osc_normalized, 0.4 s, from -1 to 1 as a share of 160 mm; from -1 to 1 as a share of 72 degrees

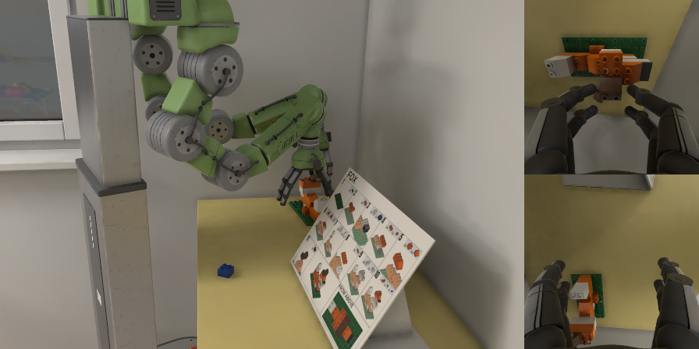R 404 -137 130, 0 0 -100, -97 26 0, 126, tips 18 -75 147, 18 75 147, -18 74 147, -18 -75 147. L 560 8 132, 14 -5 -99, 28 96 0, 42, tips 19 29 147, 18 -29 147, -18 -29 147, -18 29 147. Base. Camera -371 -1210 654, 48 82 -33, 87 -50 1

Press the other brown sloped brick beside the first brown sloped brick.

[0.010, -0.006, 0.081, 0.003, 0.003, 0.000, -0.65, 0.000, 0.094, -0.004, 0.000, -0.091, -0.004, 0.000, -0.101, -0.002, 0.000, 0.098, -0.004, -0.028, 0.021, 0.079, -0.002, 0.008, 0.000, 0.32, 0.000, 0.000, 0.000, 0.000, 0.000, 0.000, 0.000, 0.000, 0.000, 0.000, 0.000, 0.000, 0.000, 0.000, 0.000]
